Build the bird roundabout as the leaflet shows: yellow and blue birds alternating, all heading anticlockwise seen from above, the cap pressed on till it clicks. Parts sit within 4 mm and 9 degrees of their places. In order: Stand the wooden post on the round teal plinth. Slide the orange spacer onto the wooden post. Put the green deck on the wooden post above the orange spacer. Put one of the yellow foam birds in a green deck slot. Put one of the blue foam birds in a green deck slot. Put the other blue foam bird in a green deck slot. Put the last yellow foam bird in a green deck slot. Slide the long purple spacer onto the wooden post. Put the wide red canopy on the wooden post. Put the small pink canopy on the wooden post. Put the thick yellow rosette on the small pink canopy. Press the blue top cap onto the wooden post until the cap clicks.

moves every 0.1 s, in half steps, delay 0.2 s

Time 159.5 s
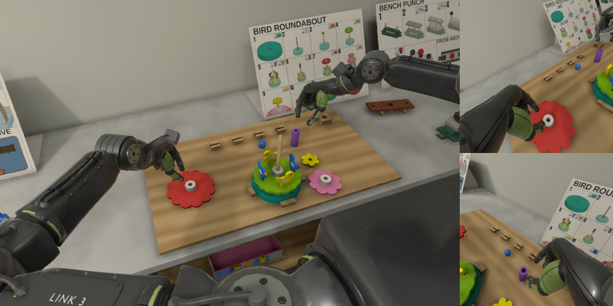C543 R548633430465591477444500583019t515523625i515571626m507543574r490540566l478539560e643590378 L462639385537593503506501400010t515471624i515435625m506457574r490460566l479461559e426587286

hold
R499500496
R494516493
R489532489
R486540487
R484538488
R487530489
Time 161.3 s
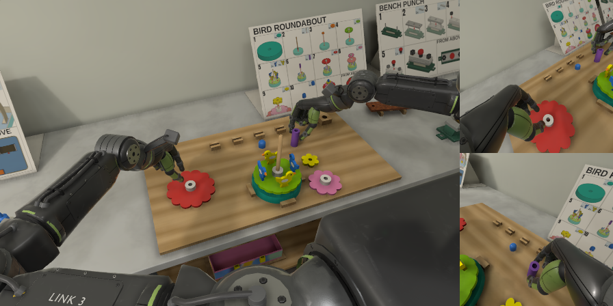C543 R543644427465591477444500583013t515527625i515566626m507543574r490540566l478539560e640595379 L462640385537593503506501400010t515471624i515435625m506457574r490460566l479461559e426587286

Rt501503499i501495498l501500499
Rt501506498i501492497m500500497r500500497l501500497
R501490498
R500474500t501509498i501492498m500500497r500500497l501500497
R496456495501498502500m500500497r500500497l501500497
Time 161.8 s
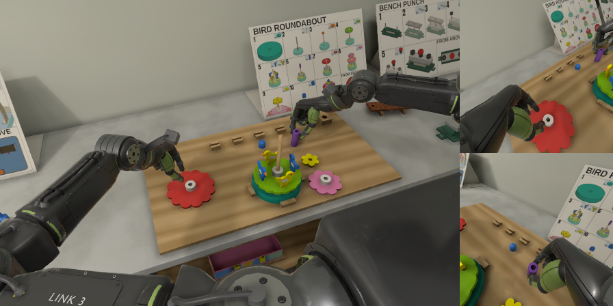C543 R543644427465591477444500583008t515529625i516561626m507543573r490540565l479539559e640595379 L462640385537593503506501400010t515471624i515435625m506457574r490460566l479461559e426587286

R491444482500496500500m500500497
R481436468500492500500m500500497r500501497l500501498
R469430457500488500500
R463426450500486500500m500500497l500501499
R463426448500486500500e484466511
